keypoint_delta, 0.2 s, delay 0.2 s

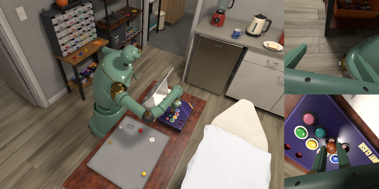R 280 1117 950, 0 100 -1, -45 0 89, 23. L -69 1372 1570, 45 77 -45, -71 0 -70, 110. Base. Camera 1930, 2 71 71, 100 -3 0

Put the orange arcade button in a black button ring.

R499511499490500521511500481 L500500500 B500500500
